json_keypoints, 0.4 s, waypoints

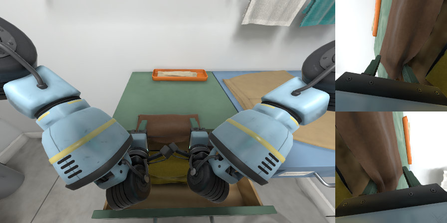R 508 -96 794, 95 -2 -32, 32 -2 95, 62. L 495 86 801, 95 2 -32, -32 -1 -95, 56. Base. Head 0 45. Camera 241 0 1157, 71 0 -71, 0 -100 0
{"right": {"points": [393.9, -93.5, 832.2, 494.5, -95.2, 754.9, 520.7, -96.9, 832.7]}, "left": {"points": [381.1, 84.0, 839.9, 482.3, 85.8, 764.9, 507.0, 86.8, 836.9]}, "base": [0.0, 0.0, 0.000], "head": [-0.002, 0.785]}

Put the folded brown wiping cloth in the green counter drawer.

{"right": {"points": [385.9, -93.6, 834.1, 487.4, -95.3, 759.7, 511.7, -96.8, 831.9]}, "left": {"points": [371.2, 84.3, 842.0, 473.2, 85.9, 769.8, 496.0, 86.8, 836.1]}, "base": [0.5, 0.1, 0.000], "head": [-0.003, 0.783]}
